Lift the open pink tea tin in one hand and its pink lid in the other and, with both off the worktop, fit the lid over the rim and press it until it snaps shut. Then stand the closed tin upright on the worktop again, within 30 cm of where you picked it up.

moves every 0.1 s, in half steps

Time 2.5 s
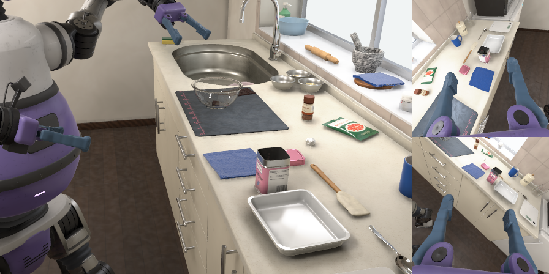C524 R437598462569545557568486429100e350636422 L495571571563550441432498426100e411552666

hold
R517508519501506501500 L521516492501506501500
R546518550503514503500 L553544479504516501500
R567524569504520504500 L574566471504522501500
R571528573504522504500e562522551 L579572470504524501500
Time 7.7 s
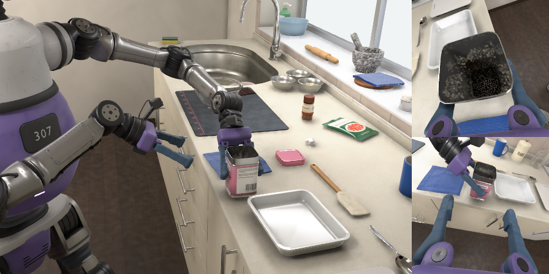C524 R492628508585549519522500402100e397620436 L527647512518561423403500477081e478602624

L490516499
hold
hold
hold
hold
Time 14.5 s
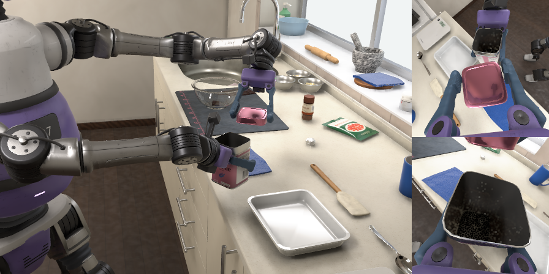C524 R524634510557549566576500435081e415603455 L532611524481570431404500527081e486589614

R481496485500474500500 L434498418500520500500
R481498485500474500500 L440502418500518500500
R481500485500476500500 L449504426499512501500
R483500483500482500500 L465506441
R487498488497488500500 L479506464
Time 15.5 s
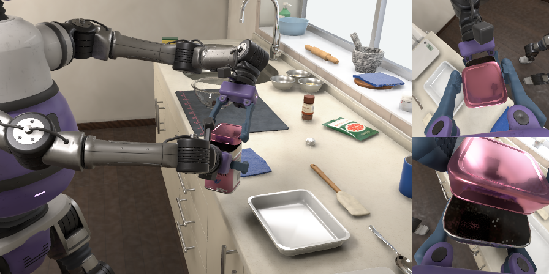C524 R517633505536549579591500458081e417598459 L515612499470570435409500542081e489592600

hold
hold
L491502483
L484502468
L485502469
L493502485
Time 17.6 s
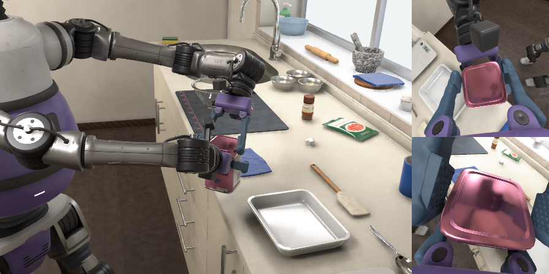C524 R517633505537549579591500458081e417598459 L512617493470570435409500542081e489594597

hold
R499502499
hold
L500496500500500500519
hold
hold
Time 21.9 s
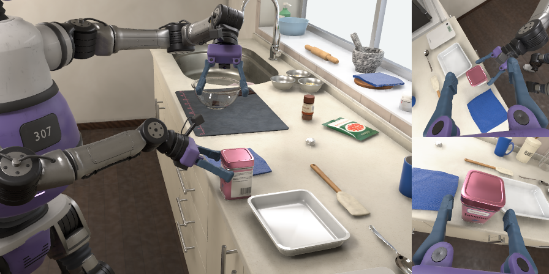C524 R515639513585548519522500402100e408614451 L513594522494570429400500508100e481583627

R435444487
R446448487
R459456491
R477474495
hold
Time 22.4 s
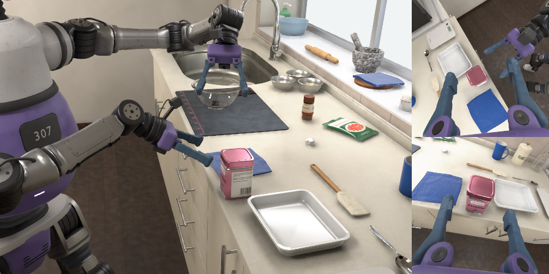C524 R504628510585548519522500402100e404612440 L513594522494570429400500508100e481583627

hold
hold
hold
hold
hold
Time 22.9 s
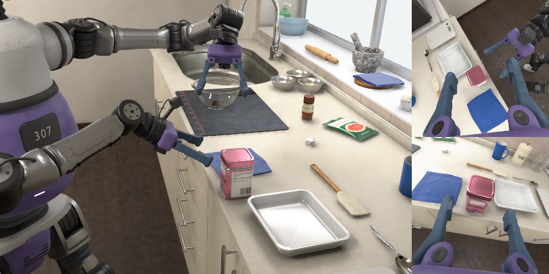C524 R504628510585549519522500402100e404612440 L513594522494570429400500508100e481583627

hold
hold
hold
hold
hold
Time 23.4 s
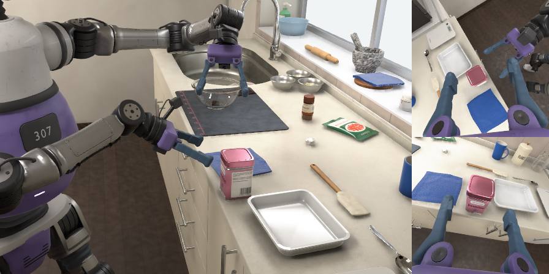C524 R504628510585549519522500402100e404612440 L513594522494570429400500508100e481583627

done
